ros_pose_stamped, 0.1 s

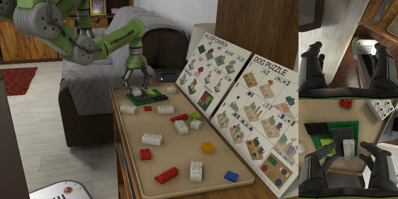R 466 -60 68, 1 0 -100, -99 17 -1, 60, tips 18 -39 147, 18 38 147, -18 38 147, -18 -37 147. L 393 321 189, 0 0 -100, 0 -100 0, 126, tips 18 74 147, 18 -74 147, -18 -74 147, -18 74 147. Base. Camera -147 -1058 523, 52 75 -41, 83 -56 0
right_pose: {position: {x: 0.4658, y: -0.0600, z: 0.0675}, orientation: {x: -0.644, y: 0.765, z: -0.004, w: 0.003}}
right_gripper: {position: 0.0603}
right_thumb: {thumb_x: 0.0181, thumb_y: -0.0385, thumb_z: 0.1468}
right_index: {index_x: 0.0184, index_y: 0.0378, index_z: 0.1470}
right_middle: {middle_x: -0.0184, middle_y: 0.0375, middle_z: 0.1469}
right_ring: {ring_x: -0.0184, ring_y: -0.0374, ring_z: 0.1467}
left_pose: {position: {x: 0.3926, y: 0.3212, z: 0.1894}, orientation: {x: -1.000, y: 0.000, z: 0.000, w: 0.000}}
left_gripper: {position: 0.1261}
left_thumb: {thumb_x: 0.0184, thumb_y: 0.0740, thumb_z: 0.1466}
left_index: {index_x: 0.0184, index_y: -0.0741, index_z: 0.1465}
left_middle: {middle_x: -0.0184, middle_y: -0.0741, middle_z: 0.1465}
left_ring: {ring_x: -0.0184, ring_y: 0.0741, ring_z: 0.1465}
base: {forward: 0.0000, left: 0.0000, turn_left: 0.000}

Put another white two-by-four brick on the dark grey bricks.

right_pose: {position: {x: 0.4697, y: -0.1005, z: 0.0850}, orientation: {x: -0.617, y: 0.787, z: -0.004, w: 0.002}}
right_gripper: {position: 0.0759}
right_thumb: {thumb_x: 0.0181, thumb_y: -0.0462, thumb_z: 0.1468}
right_index: {index_x: 0.0184, index_y: 0.0458, index_z: 0.1469}
right_middle: {middle_x: -0.0184, middle_y: 0.0465, middle_z: 0.1469}
right_ring: {ring_x: -0.0184, ring_y: -0.0464, ring_z: 0.1466}
left_pose: {position: {x: 0.3926, y: 0.3210, z: 0.1893}, orientation: {x: -1.000, y: 0.000, z: 0.000, w: 0.001}}
base: {forward: -0.0001, left: 0.0000, turn_left: 0.000}
